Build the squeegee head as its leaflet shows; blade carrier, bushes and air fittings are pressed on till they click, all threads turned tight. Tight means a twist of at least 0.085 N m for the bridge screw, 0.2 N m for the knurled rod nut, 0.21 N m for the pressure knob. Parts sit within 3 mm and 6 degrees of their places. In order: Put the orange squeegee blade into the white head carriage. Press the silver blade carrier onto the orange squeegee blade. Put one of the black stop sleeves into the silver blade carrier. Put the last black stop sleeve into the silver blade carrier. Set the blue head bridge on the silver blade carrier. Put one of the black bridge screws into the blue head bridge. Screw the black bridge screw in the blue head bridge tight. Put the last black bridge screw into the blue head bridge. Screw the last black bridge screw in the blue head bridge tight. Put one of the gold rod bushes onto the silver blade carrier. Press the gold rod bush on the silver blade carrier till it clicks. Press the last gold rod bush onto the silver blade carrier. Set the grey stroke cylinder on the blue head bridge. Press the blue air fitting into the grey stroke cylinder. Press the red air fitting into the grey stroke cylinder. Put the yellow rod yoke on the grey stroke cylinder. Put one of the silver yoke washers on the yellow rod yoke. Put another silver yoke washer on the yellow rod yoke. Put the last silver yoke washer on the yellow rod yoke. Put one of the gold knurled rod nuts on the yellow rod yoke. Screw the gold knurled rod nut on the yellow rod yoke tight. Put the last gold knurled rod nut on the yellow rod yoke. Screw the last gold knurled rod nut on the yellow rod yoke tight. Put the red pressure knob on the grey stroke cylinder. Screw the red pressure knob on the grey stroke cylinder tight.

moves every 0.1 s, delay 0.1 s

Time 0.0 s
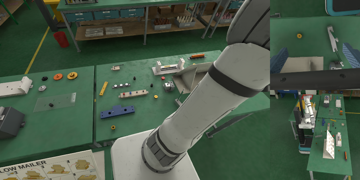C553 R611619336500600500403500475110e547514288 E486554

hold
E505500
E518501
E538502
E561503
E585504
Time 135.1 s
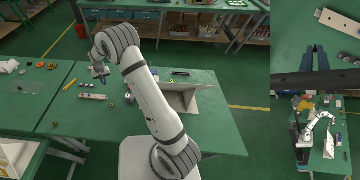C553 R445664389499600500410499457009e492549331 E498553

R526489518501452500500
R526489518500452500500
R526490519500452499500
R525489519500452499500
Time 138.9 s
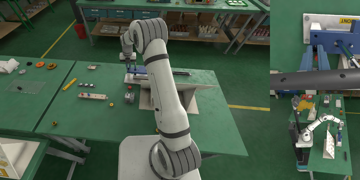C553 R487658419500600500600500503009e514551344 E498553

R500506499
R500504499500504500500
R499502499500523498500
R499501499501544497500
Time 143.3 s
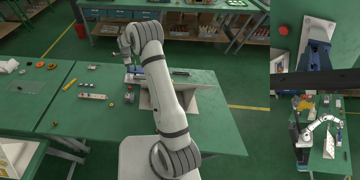C553 R487660419508600501469502595015e511553345 E498553

R500498500495439500500
R500499500495438500500
R500500500495439500500
R500500500495439500500
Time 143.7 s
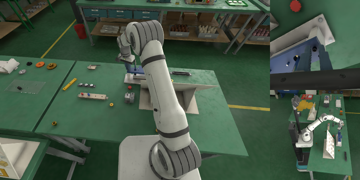C553 R487659419508600500408507539015e511553345 E498553

R500499500495439500500
R500499500495438499500
R500500500495438499500
R499500500494439500500
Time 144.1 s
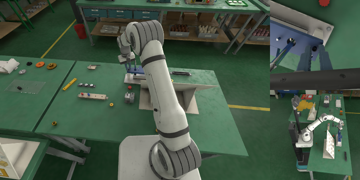C553 R487659419508600500410507456015e511553345 E498553

R500500499494439500500
R500500499495439500500
R500500499495438500500
R500499500495438500500
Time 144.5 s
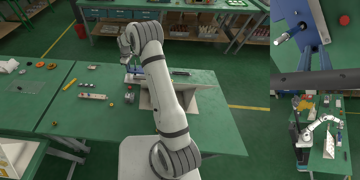C553 R487660419508600500474502403015e511553345 E498553

R500500500495439500500
R500500500495439500500
R500500499495439500500
R500499499495442500500
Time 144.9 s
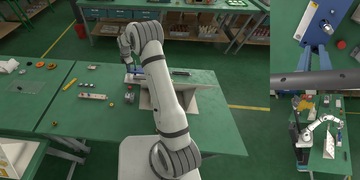C553 R487660419508600500556496417015e511553345 E498553

R500499500497462500500
R500499500499484500500
R500500500
hold
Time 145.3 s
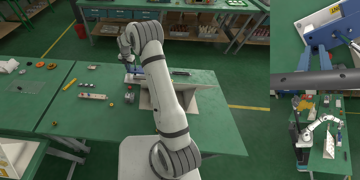C553 R487659419508600500591493459015e511553345 E498553

hold
R500500500500500500486
hold
hold
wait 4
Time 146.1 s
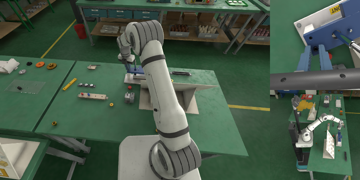C553 R487659419508600500591493459011e511553345 E498553

hold
hold
hold
R499500500501513500500
R499500500503536500500
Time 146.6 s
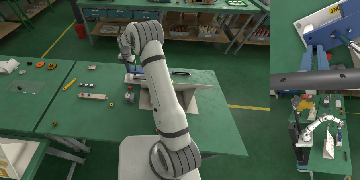C553 R487659419508600500591493458008e511553345 E498553

R499500500505555500500
R499500500506562500500
R499500500506563500500
R499500500505563500500
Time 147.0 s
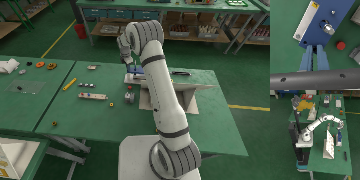C553 R487659419509600501539497408008e511553345 E498553

R500500500505563500500
R500500500506562501500
R500500500506562500500
R500500500506563500500
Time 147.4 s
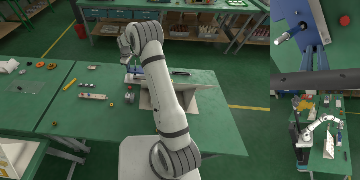C553 R487660419508600501455504411008e511553345 E498553

R500500499505563500500
R500500499506563500500
R500500499506563500500
R500500499506563500500
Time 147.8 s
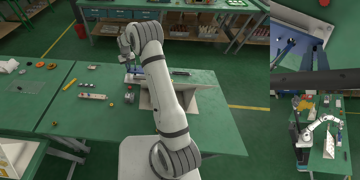C553 R487660419509600500403509478008e511553345 E498553

R499500499505562501500
R499500499505562501500
R499500499505563500500
R499500499506563500500
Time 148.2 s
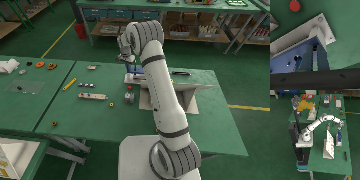C553 R487660420508600500420507560008e511553345 E498553

R499500499506563500500
R498500499506562501500
R498500499505562501500
R498500499506563501500
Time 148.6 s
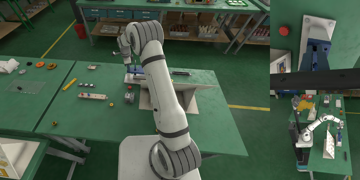C553 R487660419509600500495500600008e511553345 E498553

R498500499506563500500
R498500499506563500500
R498500499505549500500
R498500500503526501500
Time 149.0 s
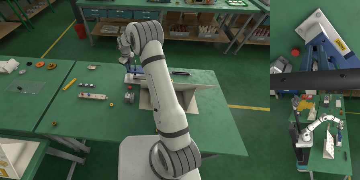C553 R487660419509600500573494569008e511553345 E498553

R498500500501508501500
hold
hold
R498500500500493500510
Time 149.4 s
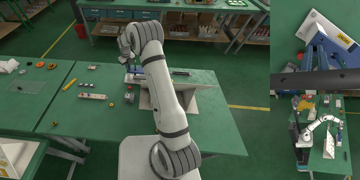C553 R487660419508600500581493558008e511553345 E498553

R499500500499485500507
R499500500497467500500
R500500500495450500500
R500499500495440500500
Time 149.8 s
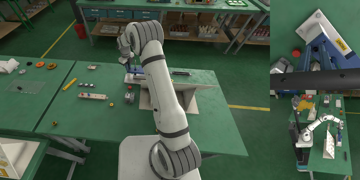C553 R487660419508600500560495580015e511553345 E498553

R500499500495439500500
R500499500495439500500
R501500500494438500500
R500500500494438500500
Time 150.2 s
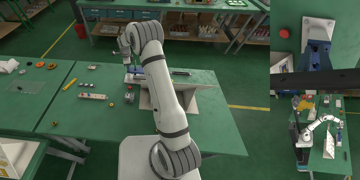C553 R487660419508600501480501598015e511553345 E498553

R500500500494439500500
R500500500495439500500
R500500500495439500500
R500500500495438500500
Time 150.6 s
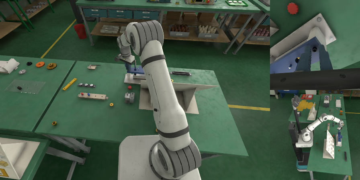C553 R487660419508600500413507549015e511553345 E498553

R500499500495438500500
R500500500495439500500
R500499500495439499500
R500500500494439499500
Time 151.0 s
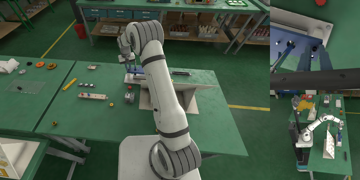C553 R487660419508600500406508466015e511553345 E498553

R499500500494438500500
R500500500495439500500
R500500499495439500500
R500499499495439500500
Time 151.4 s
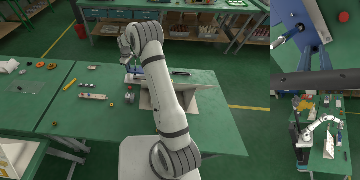C553 R487660419508600500464503407015e511553345 E498553

R499500500495438500500
R500500500495438500500
R500500499495438500500
R500499499495439500500
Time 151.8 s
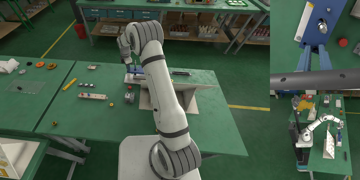C553 R487660419508600500547496412015e511553345 E498553

R500499500495443500500
R500499500497462499500
R500500500
R500500499500497500500
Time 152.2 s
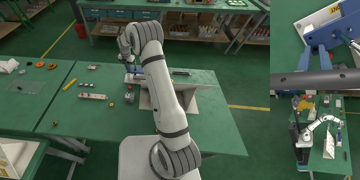C553 R487660419509600500591492458015e511553345 E498553

hold
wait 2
R500500500500500500485
hold
hold
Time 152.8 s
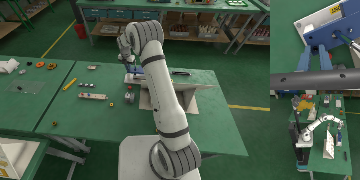C553 R487660419508600500591493459015e511553345 E498553

hold
hold
hold
R499499500501513500500
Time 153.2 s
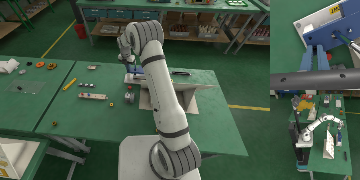C553 R487660419508600500591493459008e511553345 E498553

R499499501503536500500
R499500501505555500500
R499500501506562500500
R500499501506563500500
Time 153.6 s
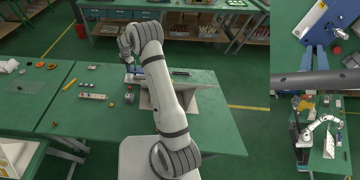C553 R487660419508600500558495419008e511553345 E498553

R500500500506563500500
R500500500506563500500
R500500500506563500500
R500500500505563500500
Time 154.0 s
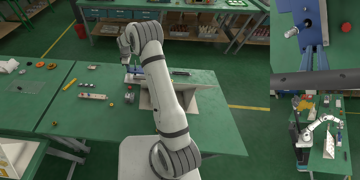C553 R487660419509600501475503403008e511553345 E498553

R500500499505563500500
R500500499506562500500
R500500499506562500500
R500500499506563500500
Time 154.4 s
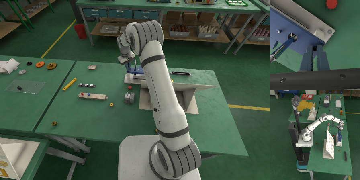C553 R487660420509600501410508457008e511553345 E498553

R500500498505563501500
R500500498505563501500
R499500498505562500500
R499500498505563500500
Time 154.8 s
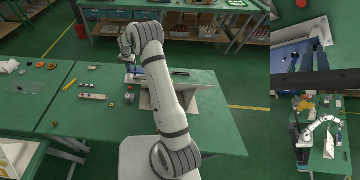C553 R487660420508600500409507542008e511553345 E498553

R499500498506563500500
R498500498506563501500
R498500498505562501500
R498500499505562501500
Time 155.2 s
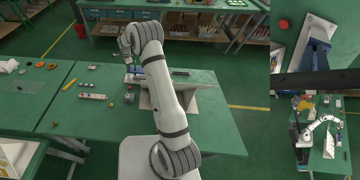C553 R487660419509600501474502596008e511553345 E498553

R498500499505563500500
R498500499506563500500
R498500499506563500500
R498500499505549501500
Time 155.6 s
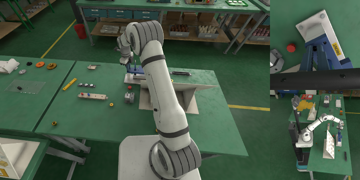C553 R487660419509600500557495582008e511553345 E498553

R498500500503526501500
R498500500501508500500
hold
hold
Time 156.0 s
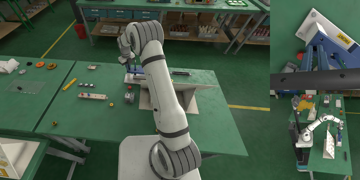C553 R487660419509600500581493558008e511553345 E498553

R498500500500493500510
R498500500499485500507
R499500500497467500500
R501500500496450501500
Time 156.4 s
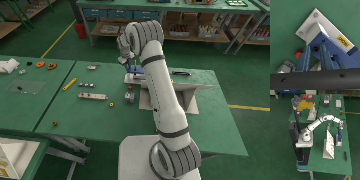C553 R487660419509600500573494568018e511553345 E498553

R501499500495440501500
R500499500495439500500
R500500500495439499500
R500500500495438500500
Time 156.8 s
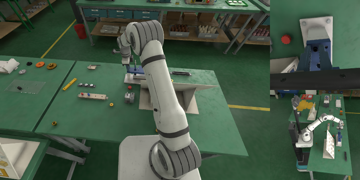C553 R487660419508600500501499600015e511553345 E498553

R500500500494438500500
R500499500494439500500
R500500500494439500500
R500500500495439500500
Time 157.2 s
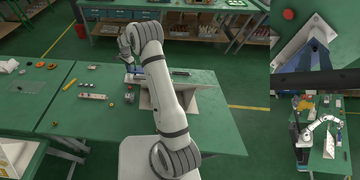C553 R487660419508600500425506566015e511553345 E498553

R500500500495439500500
R500500500495438500500
R500499500495438500500
R500499500495439500500
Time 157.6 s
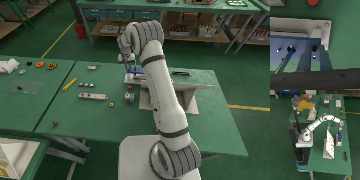C553 R487660419508600500401508486015e511553345 E498553

R500499500495439499500
R499500500495439499500
R499500500494438500500
R500500499494438500500
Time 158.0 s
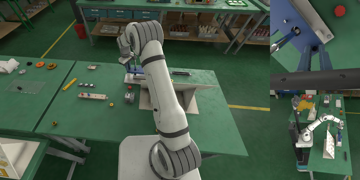C553 R487660419508600500445505417015e511553345 E498553

R501500499495439500500
R500500499495439500500
R500499500495439500500
R500500500495438500500
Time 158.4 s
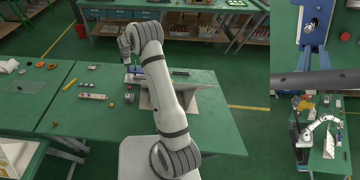C553 R487660419508600500527498404015e511553345 E498553

R500500500495438500500
R500500499495442500500
R500499500497463500500
R500500500499485500500
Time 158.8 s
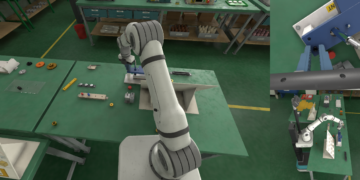C553 R487660419508600500588493454015e511553345 E498553

R500499500500497500500
hold
hold
R500500500500501500485
hold
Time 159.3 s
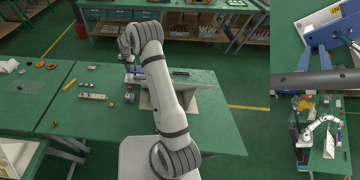C553 R487660419508600500591493459015e511553345 E498553

R500500500500500500500
hold
R499500500
hold
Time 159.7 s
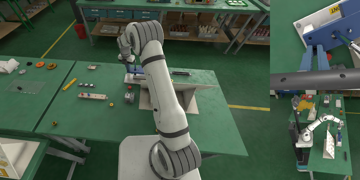C553 R487660419508600500591492459008e511553345 E498553

R499500500501513500500
R499500500503536500500
R499500500505555500500
R499500500506562500500
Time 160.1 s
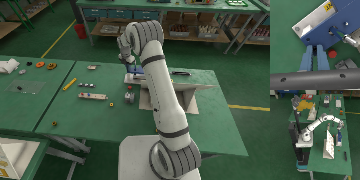C553 R487660419508600500574494433008e511553345 E498553

R499500500506562500500
R500500500505562500500
R500500500505563501500
R500500500506563501500
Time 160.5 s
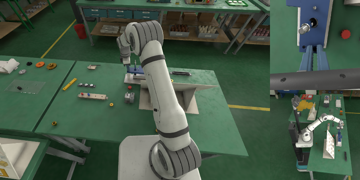C553 R487660419509600500497500400008e511553345 E498553

R500500500506563500500
R500500499505563500500
R500500499505563500500
R500500499506563500500
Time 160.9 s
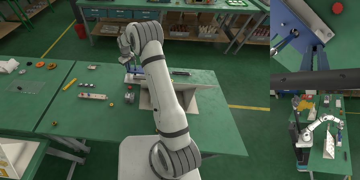C553 R487660419508600500421506439008e511553345 E498553

R500500499506562500500
R500500499505562500500
R500500499505563500500
R499500498505563500500
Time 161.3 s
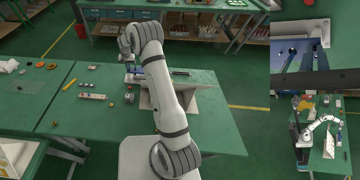C553 R487660420508600500402508521008e511553345 E498553

R499500498506563500500
R499500498506563501500
R499500498505563501500
R499500499505562501500
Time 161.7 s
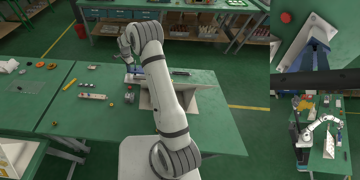C553 R487660419508600501454503589008e511553345 E498553

R498500499505562500500
R498500499506563500500
R498500499506563500500
R498500499506562501500
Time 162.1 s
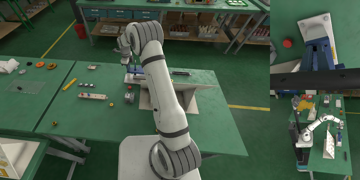C553 R487660419509600500538497593008e511553345 E498553

R498500499505549501500
R498500499503527500500
hold
hold
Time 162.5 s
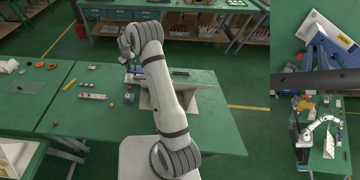C553 R487660419509600500581493558008e511553345 E498553

hold
R499500500499493501510
R499500500498485501507
R499500500497467500500
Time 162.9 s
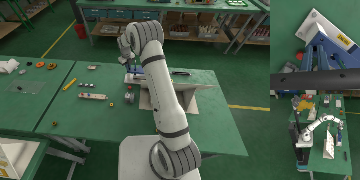C553 R487660419508600500578494562008e511553345 E498553

R499500500496450500500
R500499500495440500500
R501499500495438500500
R500500500495439500500
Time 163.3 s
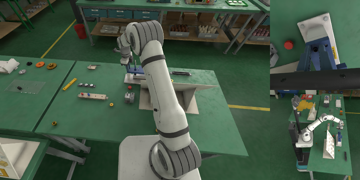C553 R487660419508600500522498598015e511553345 E498553

R500500500495439500500
R500500500494439500500
R500499500494438500500
R500500500495438500500
